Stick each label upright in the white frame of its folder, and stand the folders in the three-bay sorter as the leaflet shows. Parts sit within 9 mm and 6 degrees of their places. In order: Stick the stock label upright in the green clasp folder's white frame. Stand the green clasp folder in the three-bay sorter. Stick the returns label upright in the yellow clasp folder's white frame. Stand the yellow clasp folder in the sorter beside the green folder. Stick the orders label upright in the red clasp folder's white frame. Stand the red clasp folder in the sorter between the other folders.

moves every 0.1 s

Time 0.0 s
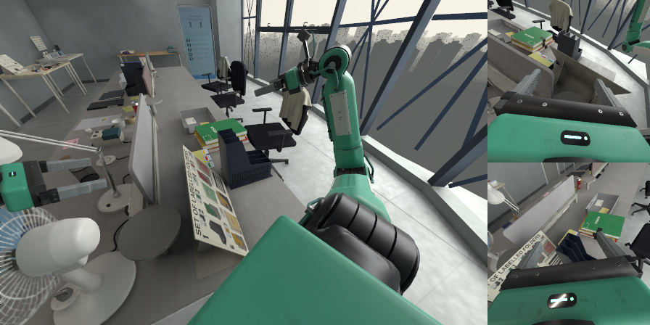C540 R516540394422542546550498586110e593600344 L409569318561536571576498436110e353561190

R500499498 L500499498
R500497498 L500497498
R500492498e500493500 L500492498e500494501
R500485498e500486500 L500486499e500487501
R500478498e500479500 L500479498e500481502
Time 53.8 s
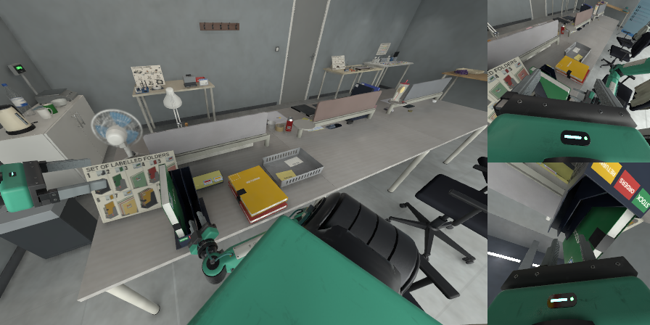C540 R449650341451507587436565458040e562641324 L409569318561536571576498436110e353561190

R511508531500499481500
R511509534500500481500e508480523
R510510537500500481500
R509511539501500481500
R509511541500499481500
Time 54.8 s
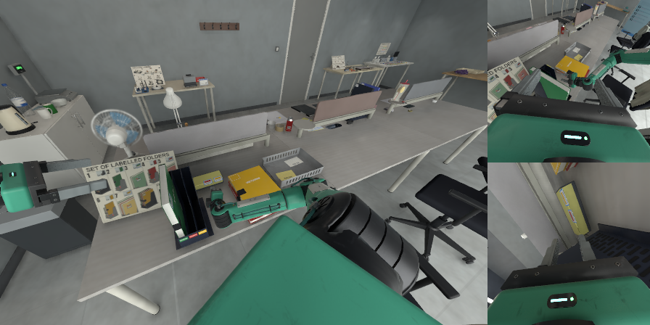C540 R459663385466537586493591458040e568621345 L409569318561536571576498436110e353561190

R510513548500499481500e493486514
R511513547500499481500e491488513
R511513545501500481500e489490511
R512512543501500482500
R510510534500499485500
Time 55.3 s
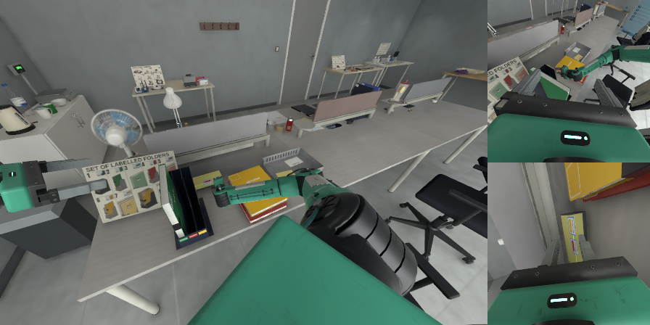C540 R464670410479546586524588459040e564615351 L409569318561536571576498436110e353561189

R509507524500499488500
R505503511500500493500
R502500503
hold
hold
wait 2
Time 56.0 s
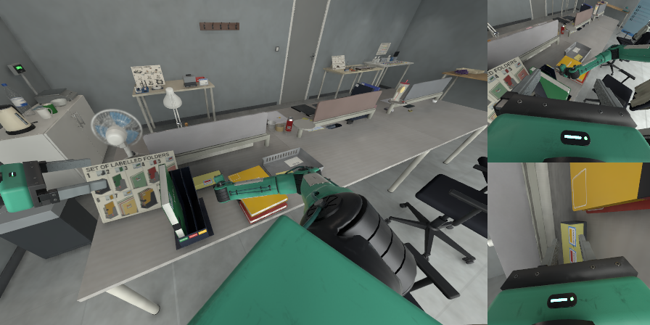C540 R466672414483548586532585459040e562613352 L409569318561536571576498436110e353561189

R500508506500500500487
R499517513499500500500
R498518517
R497514517
R497508515500501500500
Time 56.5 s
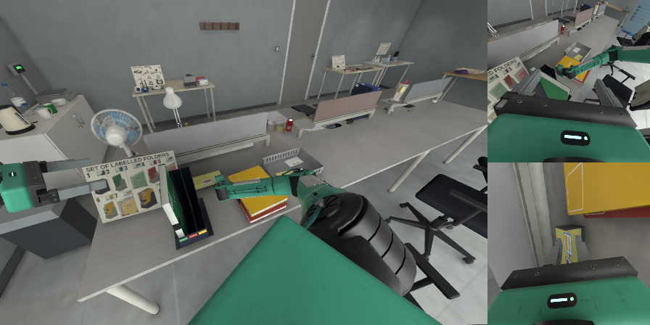C540 R465679422483549586532585458027e558616351 L409569318561536571576498436110e353561189

R497503511
R498499506
hold
R500498499
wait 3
R500499499500500500473
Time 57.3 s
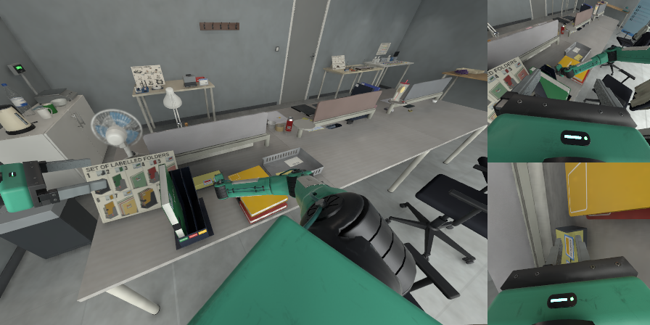C540 R464680425484549586531585458027e555617352 L409569318561536571576498436110e353561189

hold
hold
hold
R500497500501499498500
R500497500503500495500
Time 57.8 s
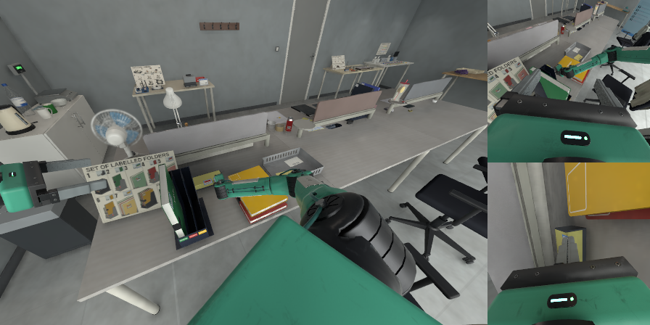C540 R464680425484549586533585458000e555616352 L409569318561536571576498436110e353561189

R500496500504500492500
R499496500505500490500
R499492501504500492500
R500486500503500495500
R501484500
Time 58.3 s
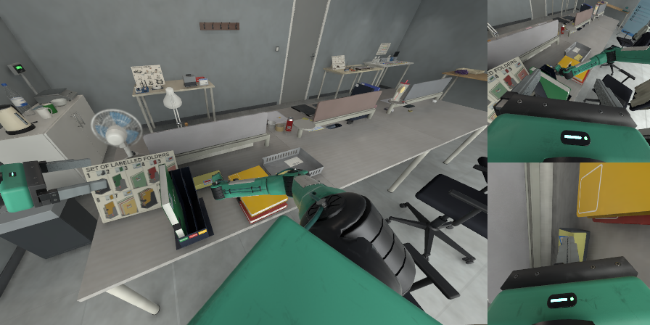C540 R464677425491545589544582463000e552616352 L409569318561536571576498436110e353561189

R501491499
R500497499500500499500
R500499499
R500499499500500500500
R503493499498500500500
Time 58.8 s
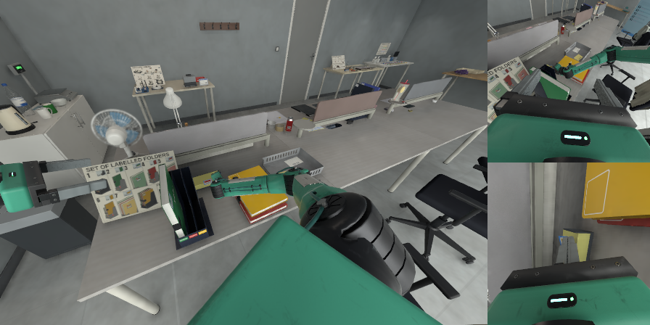C540 R464675425491545589545581463000e553615353 L409569318561536571576498436110e353561189

R508482501493501499500e507485508
R512471503489502499500e511477512
R515464504486503498500
R516463505484504498500
R516465505483504498500
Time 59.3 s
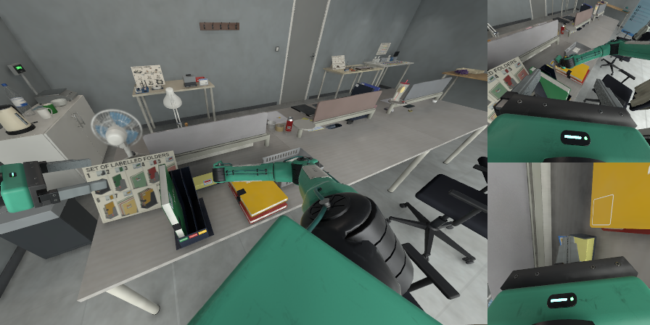C540 R470661427496562578545571446000e559604358 L409569318561536571576498436110e353561189

R515475505482503498500
R514486505482502497500
R514501506483502497500
R516517507483502498500
R519528508483502498500
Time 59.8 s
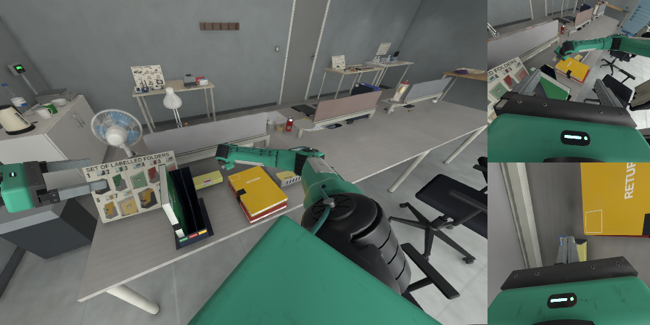C540 R478658430501584555545549425000e561598361 L409569318561536571576498436110e353561189

R521530508483502498500
R520525506485501498500
R517517505488501499500
R512508503493501499500
R506502500
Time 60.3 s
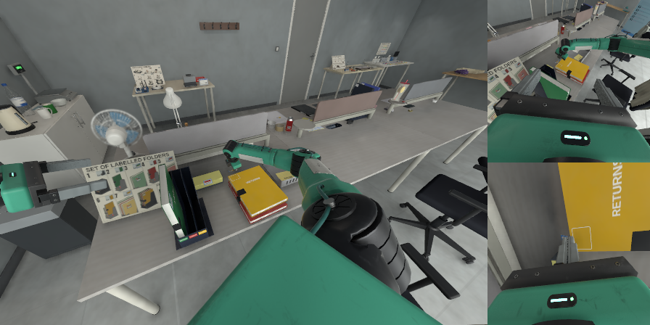C540 R487670434505594533544528415000e558600360 L409569318561537571576498436110e353561189

hold
hold
hold
hold
hold
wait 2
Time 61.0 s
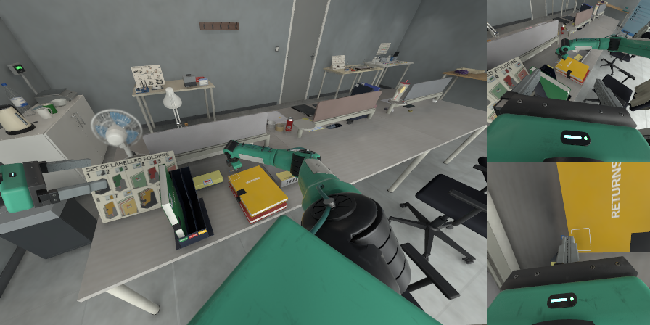C540 R487670434505594533544528414000e558600360 L409569318561536571576498436110e353561189

R501507497
R502515496499500500500
R503515495495500498500
R502508494492500497500
R502504494491500495500
